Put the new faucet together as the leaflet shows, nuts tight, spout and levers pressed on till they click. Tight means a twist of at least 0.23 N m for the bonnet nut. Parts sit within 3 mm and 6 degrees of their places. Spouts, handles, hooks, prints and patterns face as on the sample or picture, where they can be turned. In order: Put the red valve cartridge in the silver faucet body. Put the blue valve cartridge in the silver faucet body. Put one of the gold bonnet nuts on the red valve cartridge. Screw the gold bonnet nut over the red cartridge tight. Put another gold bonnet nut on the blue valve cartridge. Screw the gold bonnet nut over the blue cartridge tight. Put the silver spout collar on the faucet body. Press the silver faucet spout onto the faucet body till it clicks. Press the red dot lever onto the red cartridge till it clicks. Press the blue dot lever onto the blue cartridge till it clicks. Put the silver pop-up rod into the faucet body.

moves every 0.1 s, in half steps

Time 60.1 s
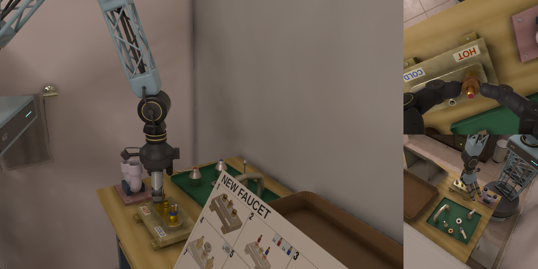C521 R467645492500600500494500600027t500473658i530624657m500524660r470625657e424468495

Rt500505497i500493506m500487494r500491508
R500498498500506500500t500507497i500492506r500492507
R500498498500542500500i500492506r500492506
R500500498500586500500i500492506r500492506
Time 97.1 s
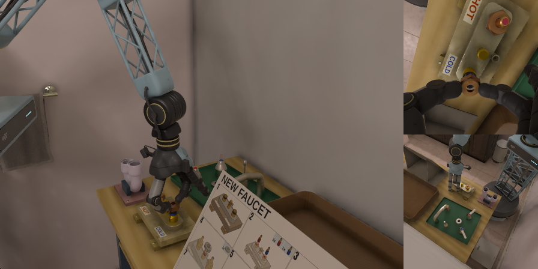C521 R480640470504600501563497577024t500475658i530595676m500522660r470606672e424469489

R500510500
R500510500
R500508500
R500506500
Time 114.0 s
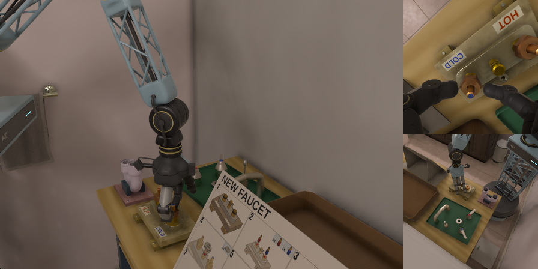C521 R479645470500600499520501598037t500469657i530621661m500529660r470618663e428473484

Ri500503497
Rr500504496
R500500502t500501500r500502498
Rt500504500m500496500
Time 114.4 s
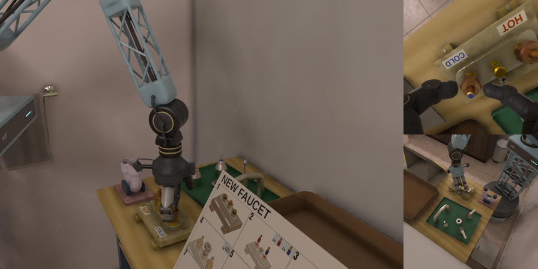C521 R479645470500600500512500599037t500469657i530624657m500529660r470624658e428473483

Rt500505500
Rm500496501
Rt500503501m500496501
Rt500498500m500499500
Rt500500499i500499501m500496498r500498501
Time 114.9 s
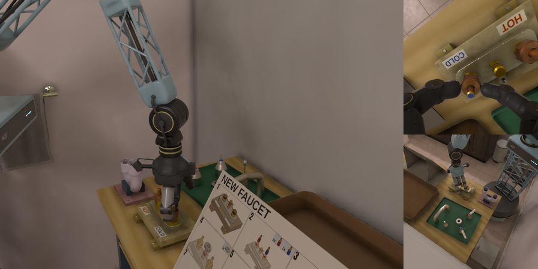C521 R479645470500600500513500599029t500473658i530624657m500525661r470625657e427473483

Ri500495505m500496498r500494505
Rt500503499i500493506m500495498r500493506
Ri500493506
R500500498500502500500i500496503r500494505
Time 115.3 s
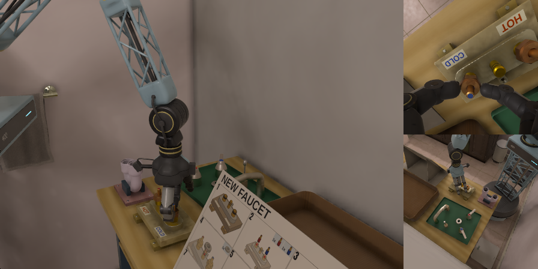C521 R479645470500600500513500599029t500473657i530618662m500524660r470618662e428473483

R500500498500534500500t500503499i500496503m500494498r500494505
R500500498498578500500i500495503m500493498r500494504e507504548
R500502500498608500500t500503498i500494504m500492497
R500502500500618500500t500504498i500493505m500491496r500497502
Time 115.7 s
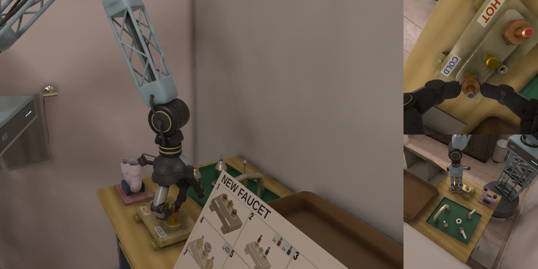C521 R479645470500600500555500583028t500473658i530613666m500524660r470611667e429473490

R500502498500618500500t500505498i500492505m500490496r500494504e510512561
R500502498500618500500t500506498i500492505r500493504
R500502498498616502500m500488496r500494504
R500502498500614502500t500507497i500494503m500488495r500494503
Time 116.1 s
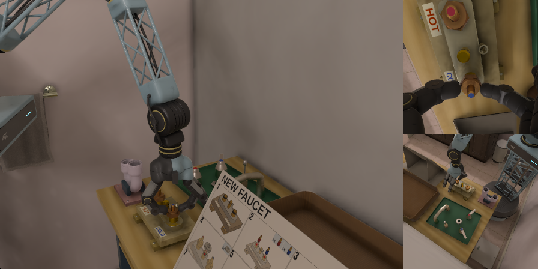C521 R479645469500600500599500514028t500473658i530604672m500525660r470605671e430476502

R500502498500610500500i500494503m500487495r500494503e508522564
R500502498498608500500i500494503
R500502500498588500500i500495503m500488495r500494503
R500502500500548500500
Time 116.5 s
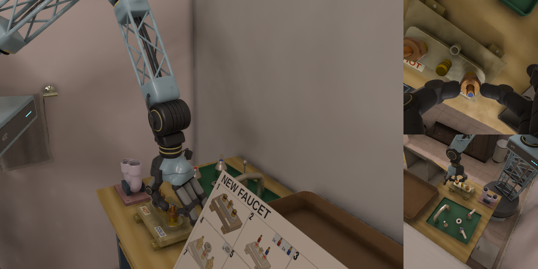C521 R479645469500600500583500444028t500473658i530598675m500524660r470599674e432480514

hold
hold
Rt500506497m500490496
R500500500500492500500t500502499m500496499
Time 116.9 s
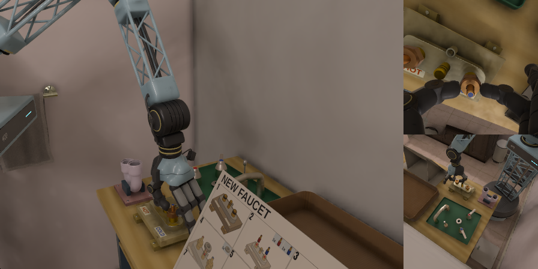C521 R479645469500600500579500439028t500473658i530596676m500524660r470596676e432480515

R500502500500456500500t500499500m500501500r500501500
R500502500500418500500
R498502500500396500500t500499500
R498500500500390500500t500498500m500501500e494482448
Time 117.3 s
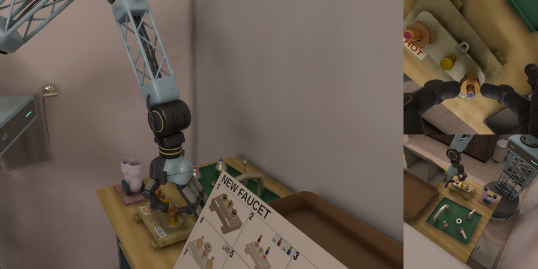C521 R479645469500600500598500482030t500472658i530596676m500525660r470597676e431477507

R500500500500388500500t500497500i500507496m500504500r500506497
R500500500500386500500i500516491r500514492
R500500500500386500500i500521487r500516491
R500498500502386500500r500514490
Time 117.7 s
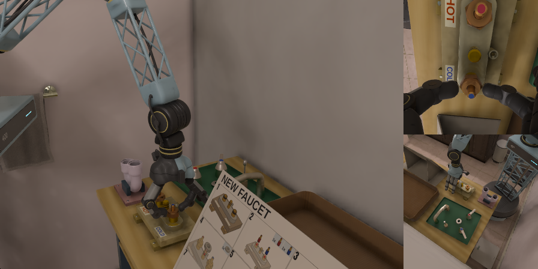C521 R479645469500600499580501560035t500470658i530610669m500528660r470609670e430474496

R500498500502384500500i500512490r500512491e491490443
R500500498502386500500i500509493r500511491
R500500502500418500500i500507494r500509493
R500500502500464498500
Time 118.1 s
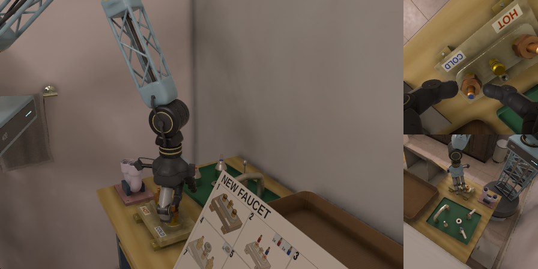C521 R479645469499600500522500598036t500469658i530622659m500529660r470621660e428473485

hold
hold
R500498498t500501500
Rt500505500m500496500
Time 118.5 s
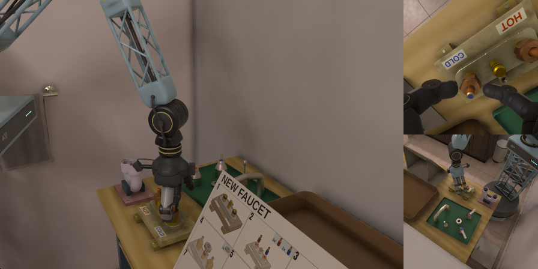C521 R479645470500600500515500599037t500469658i530624657m500529660r470625657e428473485

R500500500500500500500m500495500
hold
Rt500503500m500495500
Rt500498500m500499500
Rt500500499i500499501m500497499
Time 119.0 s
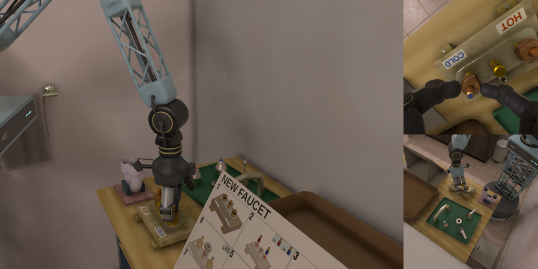C521 R479645470500600500515500599028t500473658i530624657m500524660r470625657e428473484

Rt500503498i500493506m500492497r500496504
Rt500501499m500496498r500494505
Rt500503499i500492506m500494498r500494505
Rt500504499i500493505m500493498r500496503
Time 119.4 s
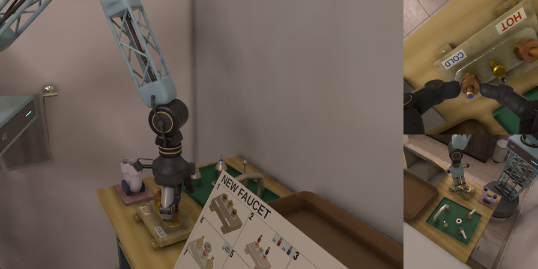C521 R479645470500600500515500599028t500473658i530618663m500524660r470617664e428473485

R500500498500532500500i500493505m500492497r500498501
R500500498500578502500t500505498i500492505m500491496r500499500
R500500500500608502500i500492505m500490496r500501500
R500500500500616500500t500505498i500492505m500490496r500502499e510510561
